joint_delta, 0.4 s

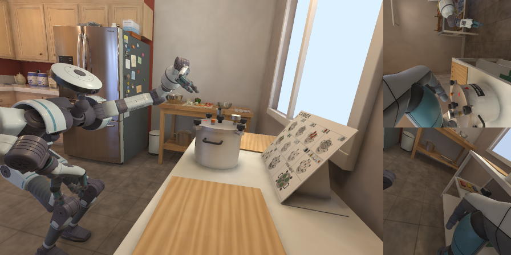R joints 87 107 -51 135 123 -50 -48, 476 -366 749, -1 1 -100, 39 92 0, 26, tips 21 26 153, 22 90 155, 9 54 93. L joints 151 52 -71 94 118 -62 -75, 819 150 1173, 75 -24 -61, 29 96 -2, 29, tips 22 -23 153, 22 -92 155, 9 -54 93. Torso joints 161. Base. Camera 1024 -893 1213, -18 95 -24, 98 20 8

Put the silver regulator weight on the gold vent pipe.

done
